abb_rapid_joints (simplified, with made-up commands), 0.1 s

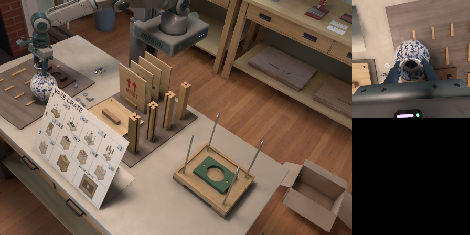R joints 94 70 -29 42 33 63 -26, -112 -731 183, 0 -19 -98, -100 0 0, 48. Torso joints 608. Base. Camera 1017 -1309 1095, -39 61 -70, 77 63 13
MoveAbsJ [94.5,70.2,-28.8,41.8,33.3,62.6,-26.3], v10, fine, tool0;
g_MoveTo 47.6;
Set_torso [607.8];
Set_base [0.0,0.0,0.0];

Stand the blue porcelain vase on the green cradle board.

MoveAbsJ [94.3,67.2,-29.2,42.2,32.5,64.9,-26.0], v200, fine, tool0;
g_MoveTo 41.5;
